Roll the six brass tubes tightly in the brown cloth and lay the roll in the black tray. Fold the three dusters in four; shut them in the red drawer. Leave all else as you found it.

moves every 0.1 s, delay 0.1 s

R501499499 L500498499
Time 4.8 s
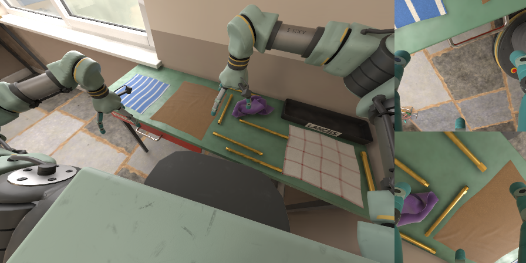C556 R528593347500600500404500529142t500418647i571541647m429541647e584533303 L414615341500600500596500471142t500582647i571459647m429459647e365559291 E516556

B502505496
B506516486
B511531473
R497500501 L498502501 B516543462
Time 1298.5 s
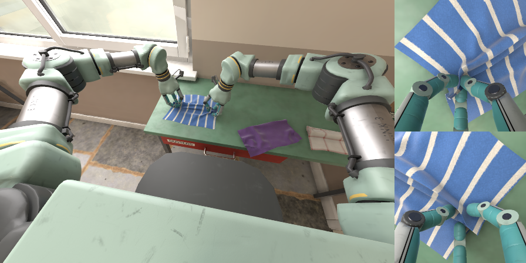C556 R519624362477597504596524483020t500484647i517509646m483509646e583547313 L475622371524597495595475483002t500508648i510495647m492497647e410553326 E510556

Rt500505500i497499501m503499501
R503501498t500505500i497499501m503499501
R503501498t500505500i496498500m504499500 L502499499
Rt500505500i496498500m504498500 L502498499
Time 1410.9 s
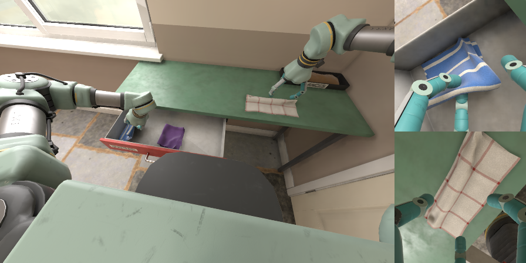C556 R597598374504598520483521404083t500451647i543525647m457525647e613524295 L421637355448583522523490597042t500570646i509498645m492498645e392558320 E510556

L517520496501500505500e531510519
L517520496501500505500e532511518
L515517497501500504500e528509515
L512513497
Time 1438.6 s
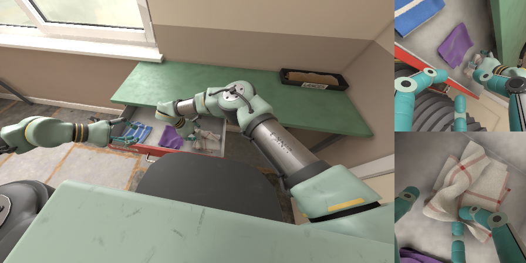C556 R497649342549587504489511401043t500430647i508502645m490501645e526564316 L432616324563567539513441580041t500528647i525486646m476486646e354551249 E510556

hold
Ri508507501m500505502
hold
Ri508507501m499504501
Ri510507501m499501500
Ri508505501
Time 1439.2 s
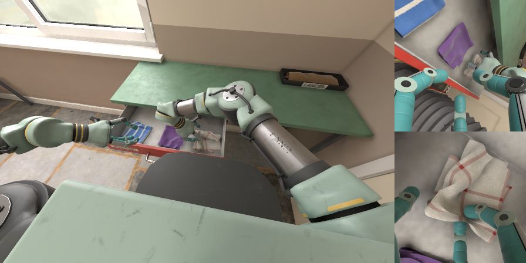C556 R497649342549587504489511401049t500430647i515508646m490506647e526564316 L432616324563567539513441580041t500528647i525486646m476486646e354551249 E510556

hold
hold
hold
hold
R498498500500500502500
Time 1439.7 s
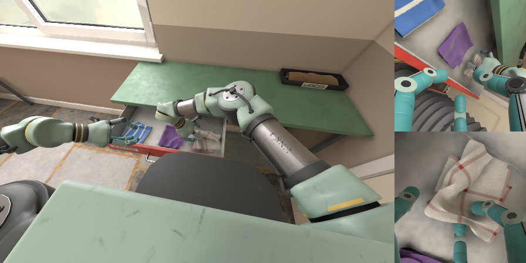C556 R497649342549587504489511401056t500430647i523513647m490506647e526564316 L432616324563567539513441580041t500528647i525486646m476486646e354551249 E510556

R495497501501500504500e502504501
R490497502501500507500e507507501
R486497502502500509500e509507501
R483497503502500511500e508507501
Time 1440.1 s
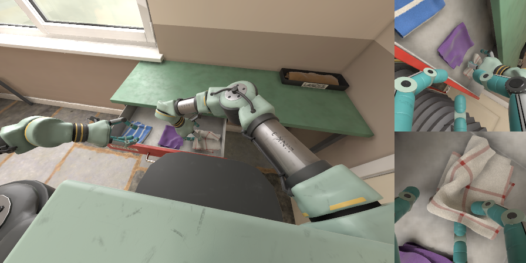C556 R499647342546589504488511401056t500430647i523513647m490506647e530563316 L436614325564567538514441580041t500528647i525486646m476486646e358550250 E510556

R482498503502500511500
R482498503502500512500
R483497503502500512500
R486493502502500512500
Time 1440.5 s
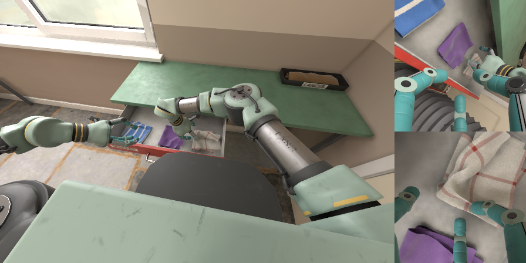C556 R493647344535594506487511402056t500430647i523513647m490506647e533565317 L435614325564567539513441580041t500528647i525486646m476486646e358550250 E510556

R490489501502500511500
R496484499502500510500
R501481498501500509500
R506480496500500508500
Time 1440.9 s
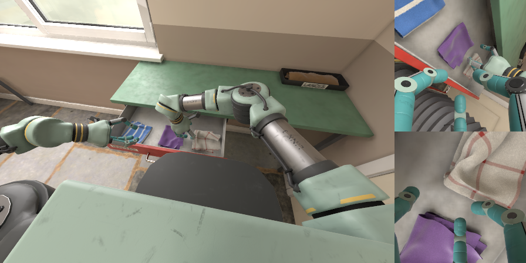C556 R489644344523597508485512402056t500430647i523513647m490506647e538564318 L436614325564567538514441580041t500528647i525486646m476486646e358550250 E510556

R508480496499500507500
R509480495499500506500
R509481495499500506500
R508483495499500505500
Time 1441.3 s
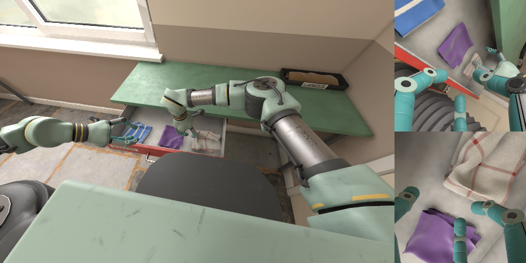C556 R491638343516598508485510402056t500430647i523513647m490506647e546561320 L435614325564567538514441580041t500528647i525486646m476486646e358550250 E510556

R506486496499500504500
hold
hold
hold
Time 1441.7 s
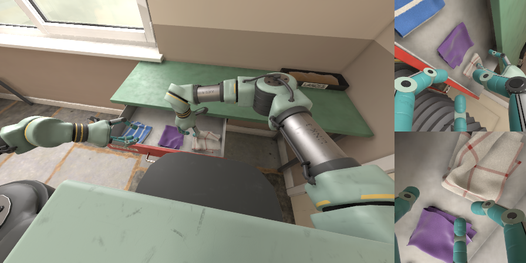C556 R492634342512599507484509402056t500430647i523513647m490506647e551559320 L435614325564567538514441580041t500528647i525486646m476486646e357550250 E510556

R501498499
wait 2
R506499497500502501500
R513498495500503502500
R522498492500506503500
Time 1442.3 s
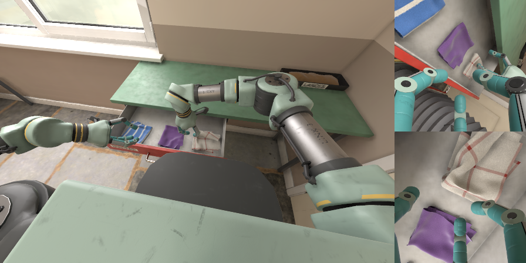C556 R493634342512599506483508402056t500430647i523513647m490506647e552559320 L435614325564567539513441580041t500528647i525486646m476486646e358550250 E510556

R529498489500508504500
R534498487500509505500
R536498486500510505500
R536498487500510505500
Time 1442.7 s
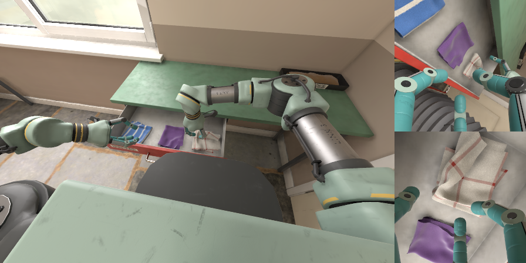C556 R502634339508600506475508403056t500430647i523513647m490506647e562560320 L435614325564567538514441580041t500528647i525486646m476486646e358550250 E510556

R535498487500509505500
R531498489500508504500
R525498491499506503500
R515498494500504502500
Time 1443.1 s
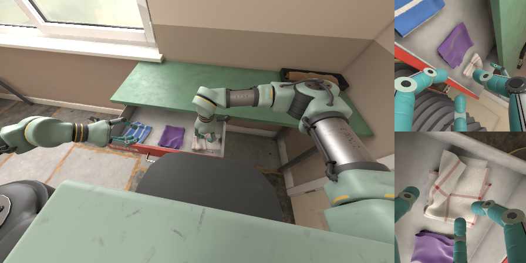C556 R512634335503600505466506406056t500430647i523513647m490506647e576561318 L435614325564567538514441580041t500528647i525486646m476486646e357550250 E510556

hold
hold
hold
hold
Rt500525501
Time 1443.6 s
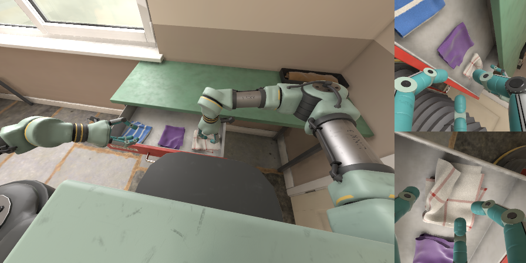C556 R514634334502600505463506407056t500430647i523513647m490506647e581562317 L435614325564567538513441580041t500528647i525486646m476486646e357550250 E510556

Rt500533501
Rt500532499
hold
hold
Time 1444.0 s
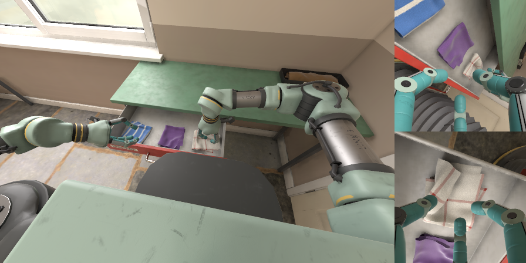C556 R514634334502600505463506407036t500459648i523513647m490506647e581562317 L435614325564567539514441580041t500528647i525486646m476486646e357550250 E510556

hold
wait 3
R502502499500501500500
R504505499500502500500
R506511498500504500500
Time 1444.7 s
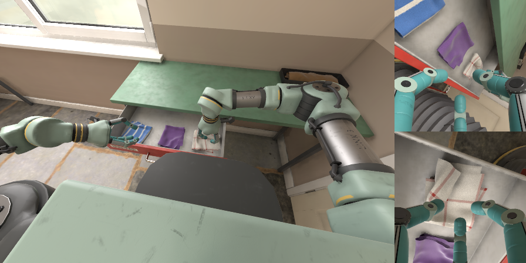C556 R514634334502600505463506407032t500466647i523513647m490506647e581562317 L435614325564567539514441580041t500528647i525486646m476486646e357550250 E510556

R507515498500505500500
R507517497500506500500
R507518498500506500500
R505519498
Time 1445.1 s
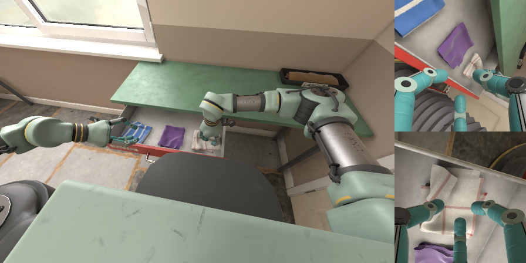C556 R516639334502600505458505409032t500466647i523513647m490506647e582565316 L435614325564567538514441580041t500528647i525486646m476486646e357550250 E510556

R504520499
R502520499500501500500
R501520499
R501517499
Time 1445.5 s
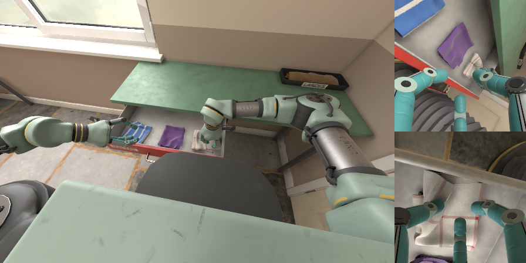C556 R517645334503600505455505411032t500466647i523513647m490506647e582569315 L435614325564567538514441580041t500528647i525486646m476486646e357550250 E510556

R501513498
R501508499
hold
hold
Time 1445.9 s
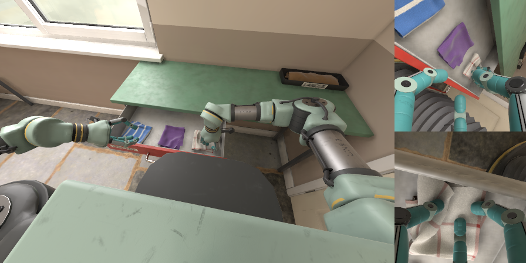C556 R517649334503600505455505411031t500466647i522513646m490506646e582573314 L435614325564567539514441580041t500528647i525486646m476486646e357550250 E510556

hold
Rt500489500
Rt500474500
hold
hold
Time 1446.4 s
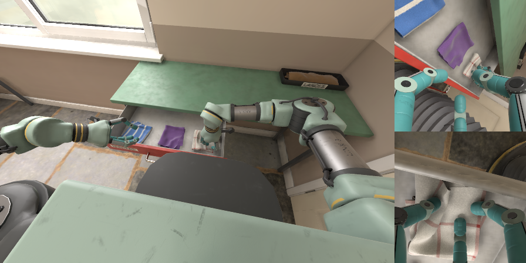C556 R517649334503600504455505411038t500456647i522512646m490506646e582573314 L435614325564567539513441580041t500528647i525486646m476486646e357550250 E510556

hold
hold
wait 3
Rt500497502
Rt500496502
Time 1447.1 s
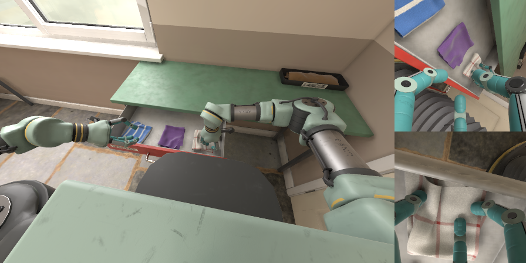C556 R517649334503600504455505411048t500440647i522512646m490506646e582573314 L435614325564567539514441580041t500528647i525486646m476486646e357550250 E510556

Rt500496502
Rt500493500
Rt500492500
Rt500492499
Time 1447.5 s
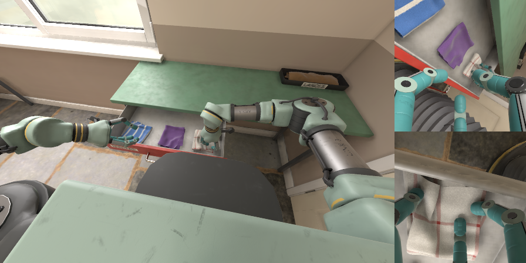C556 R517649334503600504455505411053t500434649i522512646m490506646e582573314 L435614325564567539514441580041t500528647i525486646m476486646e357550250 E510556

Rt500492499
Rt500492499
hold
Rt500494499
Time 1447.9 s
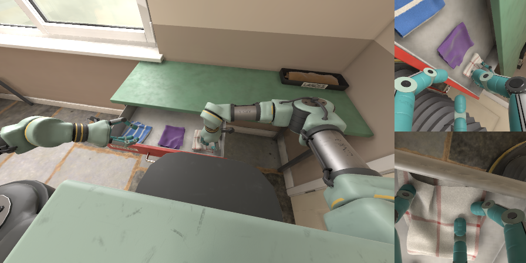C556 R517649334503600504455505411060t500423648i522512646m490506646e582573314 L435614325564567539514441580041t500528647i525486646m476486646e357550250 E510556

Rt500493498
Rt500493498
Rt500493498
hold
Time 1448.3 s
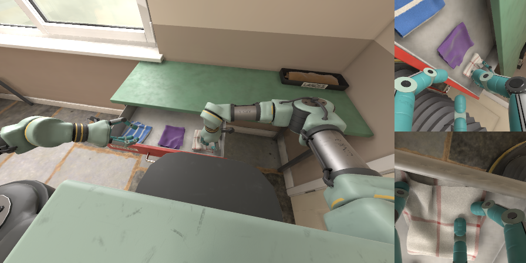C556 R517649334503600504455505411065t500415646i522512646m490506646e582573314 L435614325564567539514441580041t500528647i525486646m476486646e357550250 E510556

R500498499
R500493499
R499485499
R497477500500499500500
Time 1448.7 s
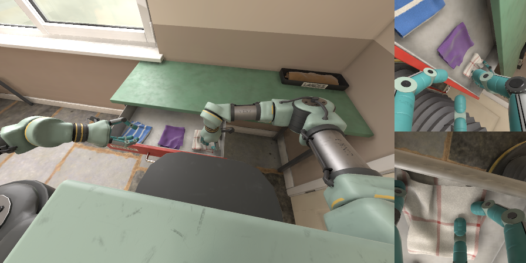C556 R517649334503600504455505411067t500412645i523513646m490506646e582573314 L435614325564567538514441580041t500528647i525486646m476486646e357550250 E510556

R492473500500497500500 L501498499
R486474500499493500500
R479478501498490499500
R473482501497487499500
